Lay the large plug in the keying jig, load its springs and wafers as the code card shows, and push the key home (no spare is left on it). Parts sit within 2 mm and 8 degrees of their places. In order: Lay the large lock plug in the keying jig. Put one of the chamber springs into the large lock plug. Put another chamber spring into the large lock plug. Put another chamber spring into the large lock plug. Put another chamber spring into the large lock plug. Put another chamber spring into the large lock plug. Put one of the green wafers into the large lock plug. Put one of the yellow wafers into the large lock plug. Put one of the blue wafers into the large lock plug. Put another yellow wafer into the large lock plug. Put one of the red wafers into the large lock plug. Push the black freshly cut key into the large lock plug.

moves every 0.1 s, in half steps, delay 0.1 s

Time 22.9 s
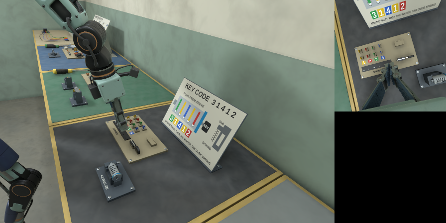C529 R473590384523596513552499414002e395462366

R501480411
R501484408
R501490408
R503496410
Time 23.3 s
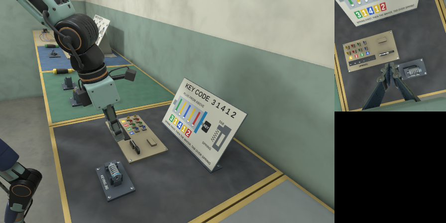C529 R474585364523596513552500414002e391461355

R504500422
R502504438
R501510455
R501512469
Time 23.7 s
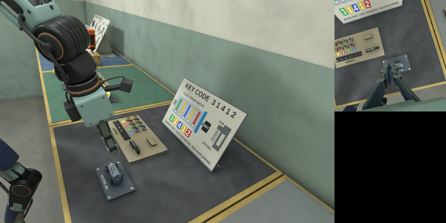C529 R474586348523596513552500414002e389464345

R500514486
R500512497
R500510500
R500506500
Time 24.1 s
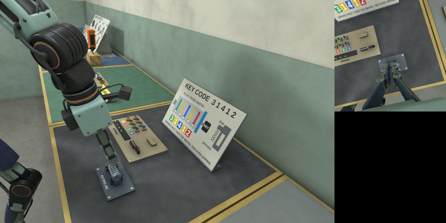C529 R474588346523596513552499414002e390466343

R500504500
hold
hold
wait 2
R500504500499500501500
